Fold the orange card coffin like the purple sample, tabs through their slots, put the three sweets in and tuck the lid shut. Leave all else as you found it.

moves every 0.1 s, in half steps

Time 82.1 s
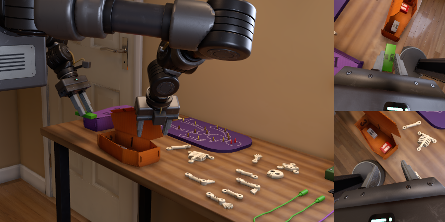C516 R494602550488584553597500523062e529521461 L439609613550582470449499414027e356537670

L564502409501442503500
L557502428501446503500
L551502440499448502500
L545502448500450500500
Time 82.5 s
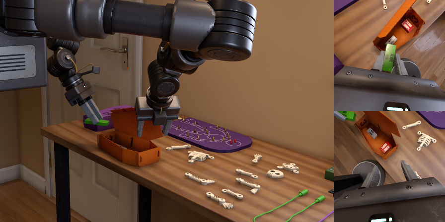C516 R494603550488584553597500523062e529521461 L451610597556583490484499401027e388542663

L541500460502452501500
L539502465502454501500e694424383
L542500469501452503500e685404351
L543502470501446503500e668396326
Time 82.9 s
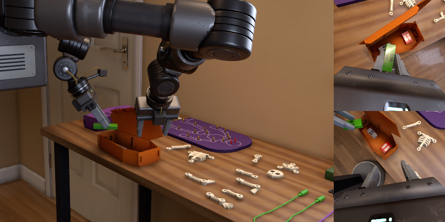C516 R494602550488584553597500523062e529521461 L459610589556583508515499401027e425529641

L545502471501440503500e638400309
L555506473504436502500e597422321
L572518479503434504500e561466360
L571520486501446503500
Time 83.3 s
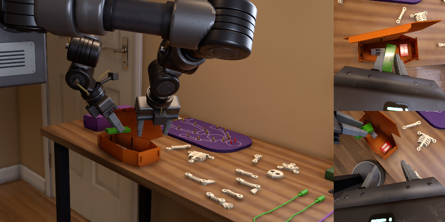C516 R494602550488584554597499523062e529520462 L470612583547583530554500416027e445515607

L542516496499468502500
L515500501
hold
hold
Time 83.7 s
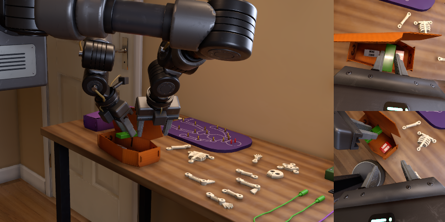C516 R494602550488584553597500523062e529521461 L476614582542583536565500424027e447516602

hold
hold
L501502503
hold
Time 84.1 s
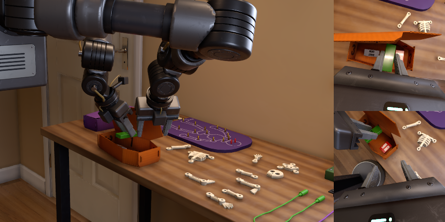C516 R494603550488584553597500523062e529521461 L476614582542583536565500424027e447517602

hold
hold
L501500498
hold
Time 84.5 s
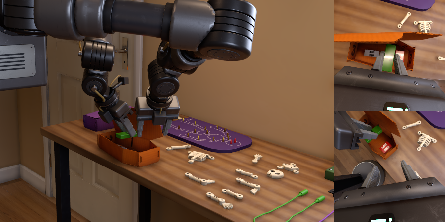C516 R494602550488584553597500523062e529521461 L476614582542583536565500424027e447517602

L500504500
L501526503
L505552507500498500500
L506564505
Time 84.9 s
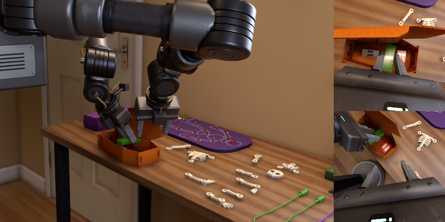C516 R494602550488584553597500523062e529521461 L477620583541583537566501425027e447521602

L506558505501498498500e494556504
L504548502e489558513
L501538503
L499524502
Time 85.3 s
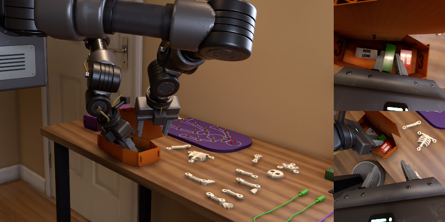C516 R494602550488584553597500523062e529521461 L477630583542583537566500425027e445532604

hold
hold
hold
R500500500500500500470 L500502500499500502508
hold
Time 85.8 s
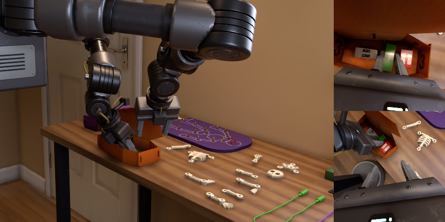C516 R494602550488584553597500523062e529521461 L477630583542583537566500425027e445533603

hold
hold
hold
hold
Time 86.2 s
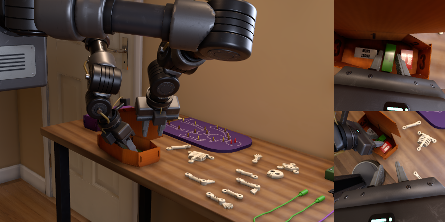C516 R494603550488584553597500523032e529521461 L477631583541583537566501425035e445533604

L496484498
L492456494
L486424493498504499500
L475400497499516497500e508398506
